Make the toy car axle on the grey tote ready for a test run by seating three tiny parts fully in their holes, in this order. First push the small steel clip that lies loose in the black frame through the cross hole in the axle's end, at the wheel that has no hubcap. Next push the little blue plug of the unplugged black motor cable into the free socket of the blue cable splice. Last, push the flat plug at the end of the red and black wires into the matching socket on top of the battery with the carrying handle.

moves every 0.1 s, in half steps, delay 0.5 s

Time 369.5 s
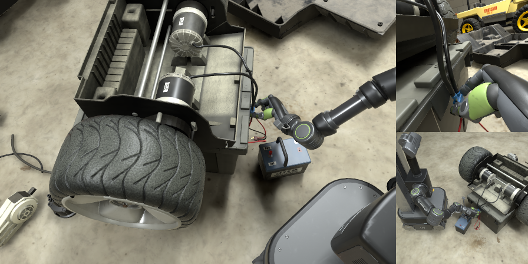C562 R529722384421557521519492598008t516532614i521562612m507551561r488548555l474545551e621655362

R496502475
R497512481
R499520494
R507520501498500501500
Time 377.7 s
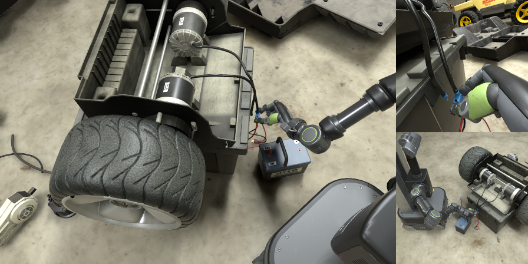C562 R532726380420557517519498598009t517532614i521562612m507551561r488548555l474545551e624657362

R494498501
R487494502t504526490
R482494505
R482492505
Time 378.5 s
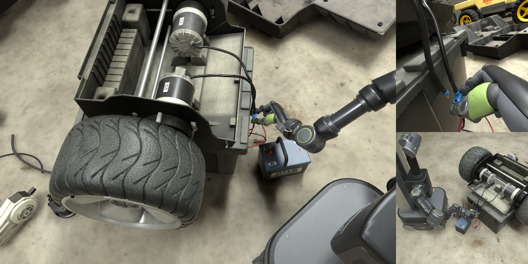C562 R530728381420558517519498598008t516532614i521562612m507551561r488548555l474545551e620657363

hold
hold
R501494497
R504492494
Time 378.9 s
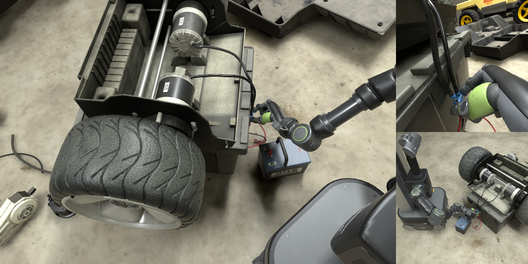C562 R528727382420558517519498598008t516532614i521562612m507551561r488548555l474545551e619657363

R502492495
R501496497
hold
hold
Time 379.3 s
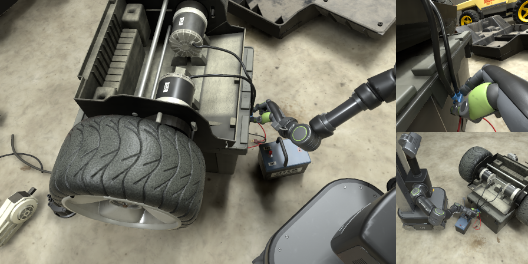C562 R528727382420558517519498598008t516532614i521562612m507551561r488548555l474545551e619657363

R499496498
R501494497
R501492497
R501490497
R499490498
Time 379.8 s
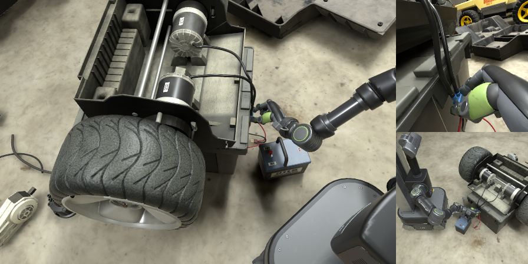C562 R528726381420558517519498598008t516532614i521562612m507551561r488548555l474545551e619656363

R499492498
R499494498
hold
hold
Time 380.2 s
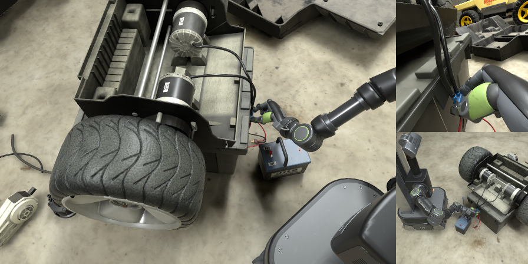C562 R528725381420558517519498598008t516532614i521562612m507551561r488548555l474545551e620656363

hold
R501494497
R503490496
R504486494
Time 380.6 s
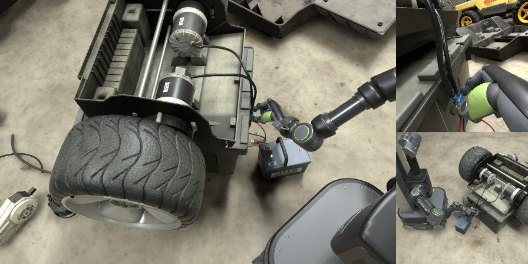C562 R528724381420558517519498598008t516532614i521562612m507551561r488548555l474545551e620655363

R504484491
R503486487496500500500
R502488486491500500500
R502488486487500502500
R502492486485500501500
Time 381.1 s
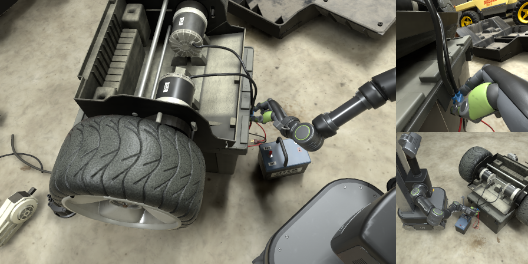C562 R528722380420558517519498598008t516532614i521562612m507551561r488548555l474545551e621655362

R500494487485500501500
R498494487487500502500
R500496491
hold
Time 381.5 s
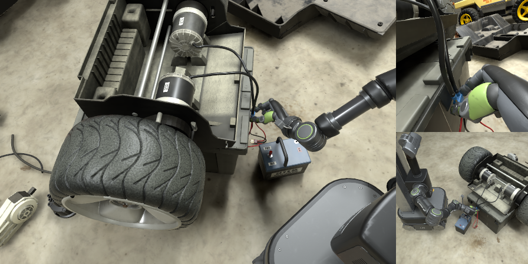C562 R529720377420558514520504598008t516532614i521562612m507551561r488548555l474545551e623653362

hold
hold
hold
R500498496497500499500
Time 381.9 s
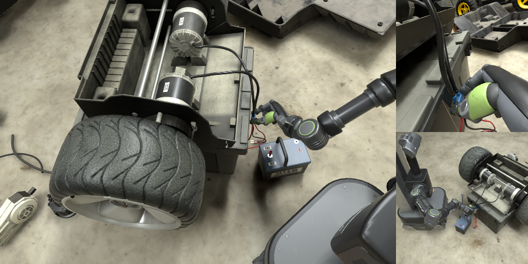C562 R529719375419558509520512597008t516532614i521562612m507551561r488548555l474545551e625653361

R498498492494500501500
R498496487491500500500
R498496483489498501500
R497496481487498502500
R497496481487500502500
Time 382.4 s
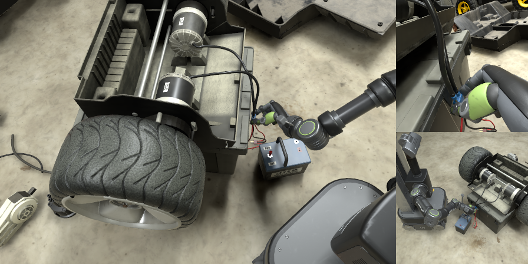C562 R529719375419558509520512597008t516532614i521562612m507551561r488548555l474545551e625653361

R497500486489500501500
R499504489491500500500
R497508495t504526490
R499508498
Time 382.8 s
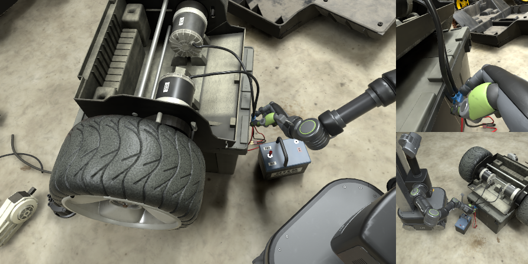C562 R529719372419558504519519596008t516532614i521562612m507551561r488548555l474545551e626652361

R500506500
hold
hold
hold
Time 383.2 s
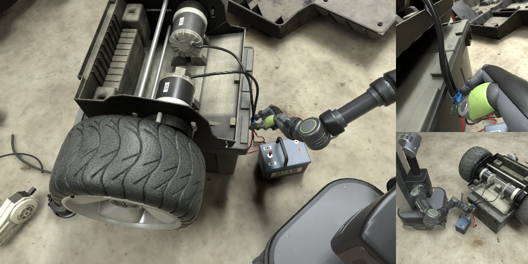C562 R528719370418558501519525595008t516532614i521562612m507551561r488548555l474545551e626652361

R500500500
R498502501
R496504502t507526490
R496506500
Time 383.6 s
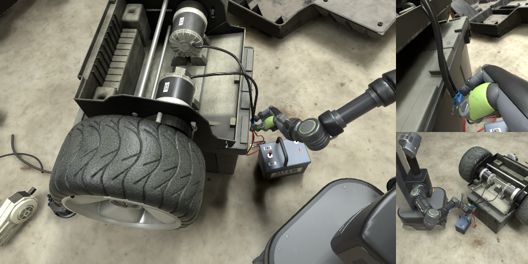C562 R528720370419558500519526595008t514532614i521562612m507551561r488548555l474545551e626652361

R497506499
R498506501
hold
hold
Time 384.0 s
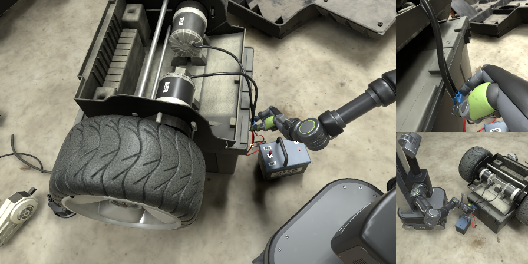C562 R528721370419558500519526595008t514532614i521562612m507551561r488548555l474545551e625652361

R499500498
hold
hold
hold
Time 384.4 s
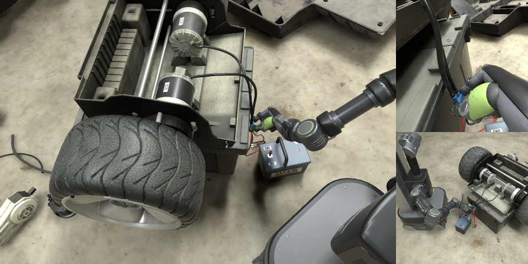C562 R527722370419558500519526595008t514532614i521562612m507551561r488548555l474545551e624653362

hold
R499498498500504500500
R498498496500510500500
R499496494502516499500t507526490
R499496494502518499500
R497496495500520500500
R497496495500520500500
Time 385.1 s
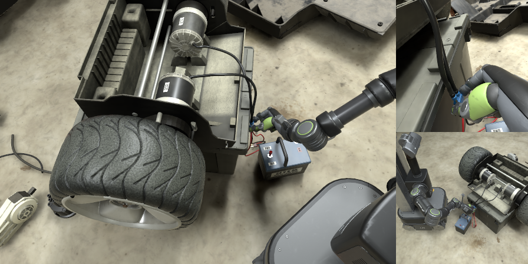C562 R527722370419558500519526595008t515532614i521562612m507551561r488548555l474545551e624653362

R497496495500518500500e475510504
R497498495501514502500
hold
hold
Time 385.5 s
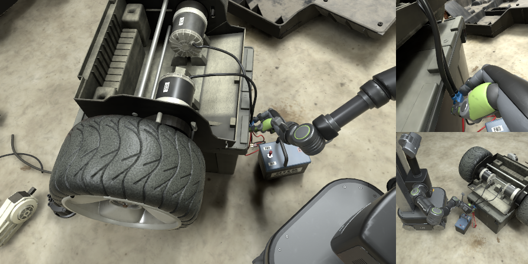C562 R527722369419558509529526592008t515532614i521562612m507551561r488548555l474545551e618653363

R500498500
hold
hold
hold
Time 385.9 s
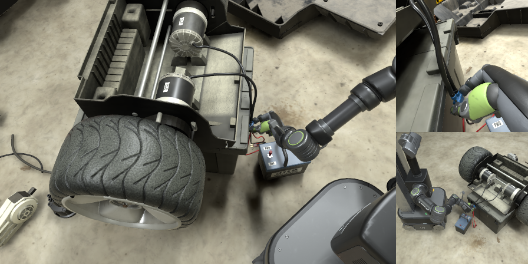C562 R527722369420558518539526588008t515532614i521562612m507551561r488548555l474545551e614654363

R499498498
R498498496
R497496495
R496496496
R496496496
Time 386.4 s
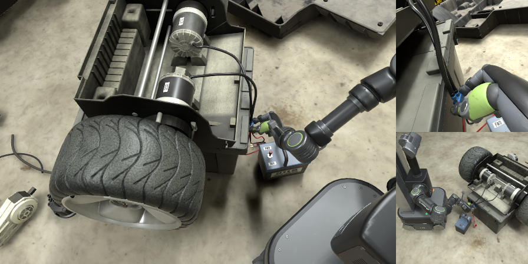C562 R527722369420558518539526588008t515532614i521562612m507551561r488548555l474545551e614654363

R496496497
R499496498
R500494500
hold
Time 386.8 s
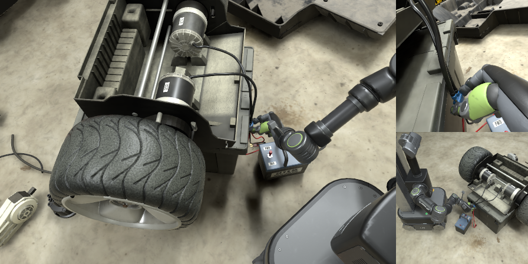C562 R526721368420558518539526588008t516532614i521562612m507551561r488548555l474545551e614654363

R499496498
R499496498
R499494498
hold
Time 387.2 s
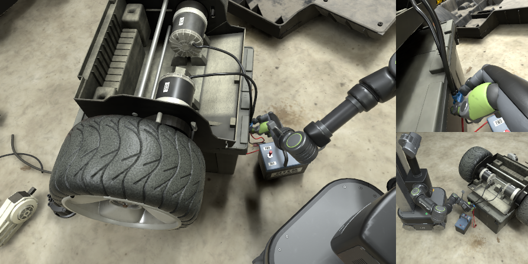C562 R526721368420558518539526588008t516532614i521562612m507551561r488548555l474545551e614654363

hold
hold
hold
R498496501499500498500
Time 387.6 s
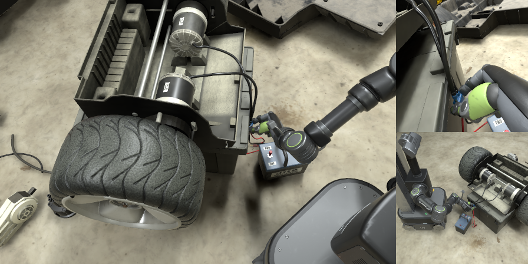C562 R526720368420558518539526588008t516532614i521562612m507551561r488548555l474545551e614654363

R499498503496500500500
R499498503494500501500
R499498503492502502500
R499498503491500500500
R499498503491500500500
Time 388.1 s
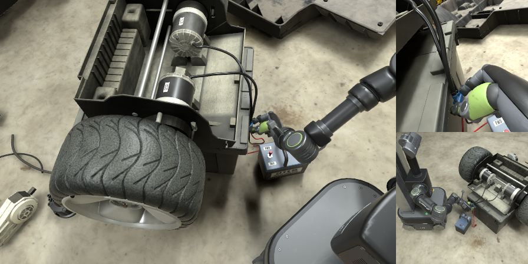C562 R526720368420558518539526588008t516532614i521562612m507551561r488548555l474545551e614654363

hold
hold
hold
hold
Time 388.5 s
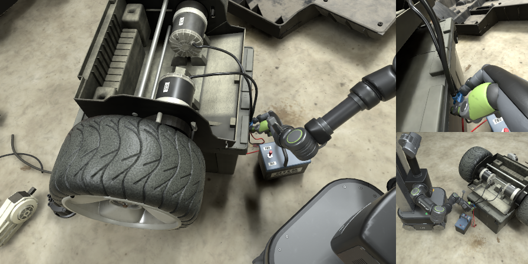C562 R526720368420558516540531587008t515532614i521562612m507551561r488548555l474545551e615653363

R501498497
R503498496
R503498496
R503498496
hold
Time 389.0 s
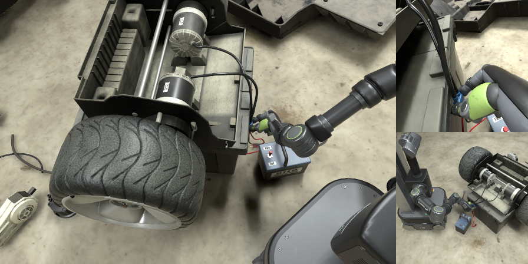C562 R526720368420559514540533586008t515532614i521562612m507551561r488548555l474545551e616653363

hold
hold
hold
hold
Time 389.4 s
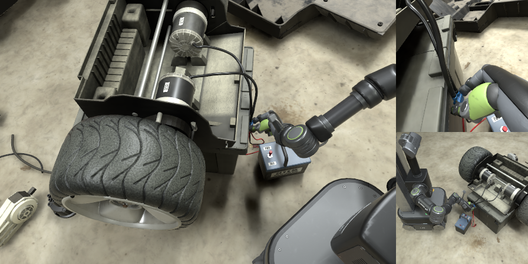C562 R526720368420559514540533586008t515532614i521562612m507551561r488548555l474545551e617653363

R500498500
R500496500
hold
R499496498
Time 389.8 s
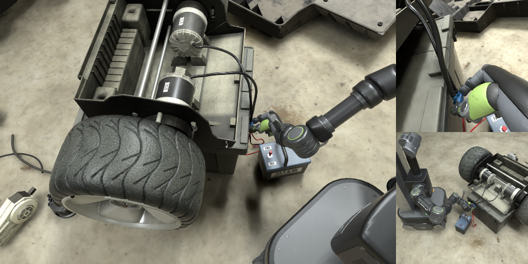C562 R527720368420559514540533586008t515532614i521562612m507551561r488548555l474545551e617653363

hold
hold
R500496500
hold
